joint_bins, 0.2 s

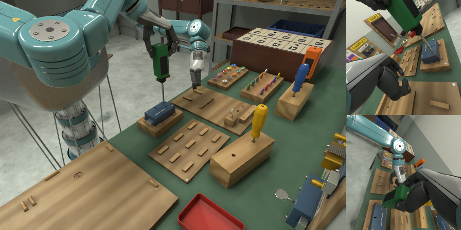R joints 79 10 -78 115 45 -89 61, 389 79 1057, 1 0 -100, 80 59 1, 36, tips 9 18 124, 21 67 125, 4 71 125. L joints 37 34 -35 87 82 -65 -54, 488 148 897, 5 -19 -98, -26 94 -20, 4, tips 17 -33 106, 18 -61 108, 7 -43 74. Torso joints 363. Base. Camera 646 -538 1317, -27 74 -61, 95 32 -3

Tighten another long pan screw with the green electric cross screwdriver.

128 134 130 130 135 140 110 56 128 128 128 128 128 128 128 128 128 128 128 128 129 128 128 129 11 128 128 128 128 128 128 128 128 128 128 128 128 128
